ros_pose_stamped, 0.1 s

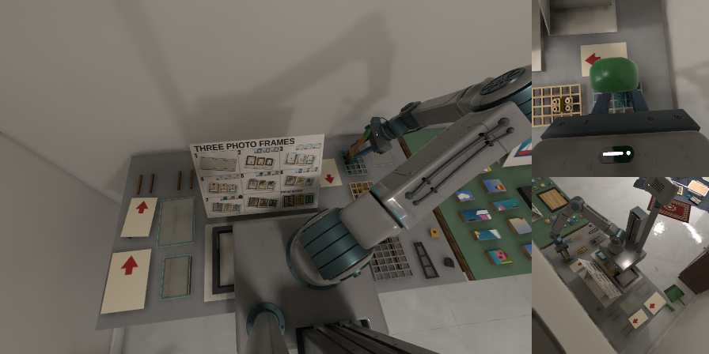R 444 -263 82, 4 52 -85, 100 0 5, 35. Base. Head -6 62. Camera -13 143 797, 47 -5 -88, -10 -99 0
pose: {position: {x: 0.4442, y: -0.2626, z: 0.0823}, orientation: {x: -0.675, y: -0.686, z: -0.208, w: 0.173}}
gripper: {position: 0.0345}
base: {forward: 0.0000, left: 0.0000, turn_left: 0.000}
head: {pan: -0.103, tilt: 1.083}

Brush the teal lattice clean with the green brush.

pose: {position: {x: 0.4863, y: -0.2630, z: 0.0812}, orientation: {x: -0.676, y: -0.686, z: -0.209, w: 0.170}}
gripper: {position: 0.0247}
